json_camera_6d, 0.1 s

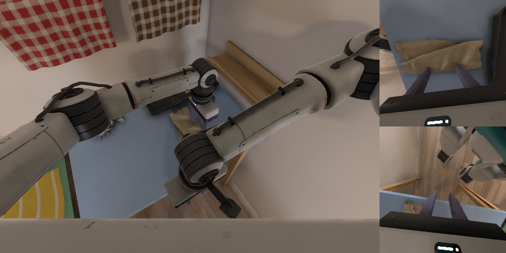R 14 193 475, 0 56 83, -85 44 -29, 40. L 37 3 660, 0 56 83, -51 -71 48, 80. Base. Head 0 56. Camera 573, 0 -56 -83
{"right": {"position": [0.014, 0.193, 0.475], "rotation": [0.526, 0.704, -0.478, -0.850, 0.437, -0.292], "gripper": 0.040}, "left": {"position": [0.037, 0.003, 0.660], "rotation": [-0.860, 0.423, -0.285, -0.510, -0.713, 0.481], "gripper": 0.080}, "base": [0.000, 0.000, 0.000], "head": [0.000, 0.976]}

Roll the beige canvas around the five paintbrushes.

{"right": {"position": [0.014, 0.192, 0.475], "rotation": [0.526, 0.703, -0.478, -0.850, 0.437, -0.293], "gripper": 0.040}, "left": {"position": [0.040, 0.001, 0.662], "rotation": [-0.860, 0.424, -0.284, -0.511, -0.714, 0.478], "gripper": 0.080}, "base": [0.000, 0.000, 0.000], "head": [0.000, 0.976]}
